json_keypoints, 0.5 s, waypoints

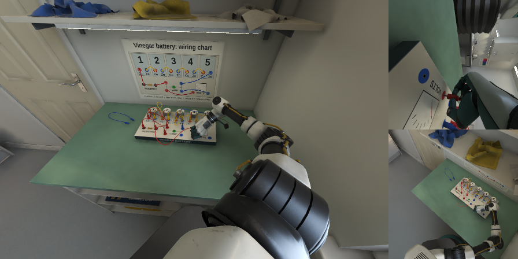R 431 -424 908, 67 32 -67, -43 90 0, 1, tips 17 35 106, 18 57 108, 6 45 63, -10 43 55, -22 42 50. Base. Head -45 45. Camera 57 -63 1483, 49 -50 -72, -71 -71 1
{"arm": {"points": [349.9, -461.7, 988.5, 435.1, -433.2, 908.3, 426.2, -414.2, 908.3], "thumb": [17.4, 34.9, 105.6], "index": [18.4, 56.9, 108.2], "middle": [6.1, 44.9, 62.9], "ring": [-10.1, 43.0, 55.2], "little": [-21.8, 42.1, 50.3]}, "base": [0.0, 0.0, 0.000], "head": [-0.783, 0.785]}

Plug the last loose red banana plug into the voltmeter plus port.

{"arm": {"points": [349.4, -462.2, 980.2, 434.5, -433.4, 899.9, 425.8, -415.0, 899.9], "thumb": [21.4, 56.9, 92.6], "index": [23.4, 34.9, 91.2], "middle": [6.1, 44.8, 63.0], "ring": [-10.7, 42.7, 55.8], "little": [-22.1, 42.0, 50.1]}}
